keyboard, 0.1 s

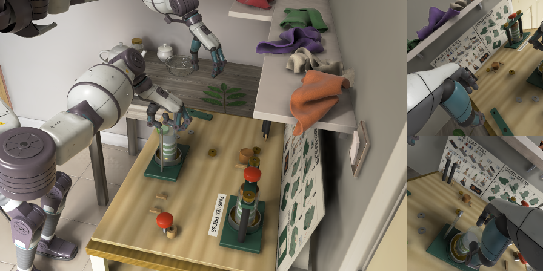R -76 695 988, 1 100 0, 98 -1 -20, 28, tips 24 24 134, 25 92 136, 8 55 82. L 42 610 1279, 2 100 -1, -85 2 53, 63, tips 21 -16 153, 34 -100 155, 9 -99 155. Base. Camera 841, 3 58 81, 100 -6 0

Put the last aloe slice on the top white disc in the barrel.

R> r2 middle 0 0 2
